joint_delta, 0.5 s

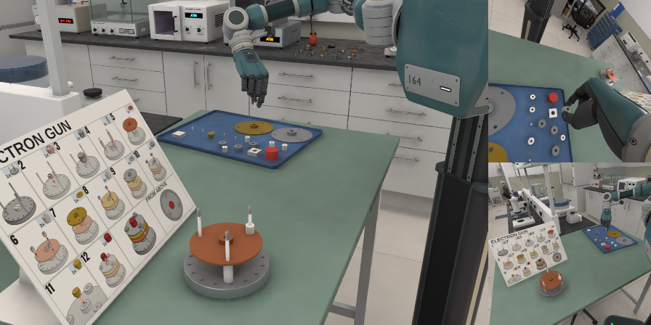R joints 76 115 -89 105 129 -85 -106, 227 -460 152, 0 -1 -100, 0 100 -1, 3, tips 15 33 124, 16 58 126, 7 45 63, -10 43 56, -22 41 51. Torso joints 750. Base. Camera 805 635 523, -40 -82 -41, -90 44 -1

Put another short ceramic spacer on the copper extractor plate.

R488416547608482651756497t501510497i502490496m500499501r500500500l500500500 B500500500
